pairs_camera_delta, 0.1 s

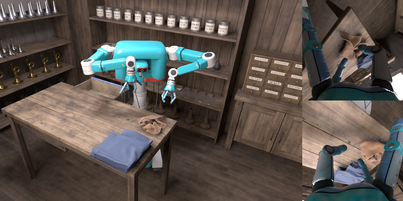R -145 -78 1615, -3 86 51, 70 38 -60, 40, tips 0 -27 123, 96 0 109, 0 27 123, -97 0 108. L 125 8 1644, -17 98 1, 89 16 -43, 40, tips 0 27 123, 96 0 109, 0 -27 123, -96 0 109. Base. Camera 1774, 3 -86 -50

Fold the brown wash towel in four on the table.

R: grip=-1 thumb thumb_x=+0 thumb_y=+1 thumb_z=+0 index index_x=+1 index_y=+0 index_z=-1 middle middle_x=+0 middle_y=+0 middle_z=+0 ring ring_x=+0 ring_y=+0 ring_z=+0 | L: position x=-2 y=+6 z=+13 rotation rx=-2.6 ry=-7.1 rz=-0.9 grip=+1 thumb thumb_x=+0 thumb_y=+0 thumb_z=+0 index index_x=-1 index_y=+0 index_z=+0 middle middle_x=+0 middle_y=+0 middle_z=+0 ring ring_x=+0 ring_y=+0 ring_z=+0 | base forward=+0 left=+0 turn_left=+0.0
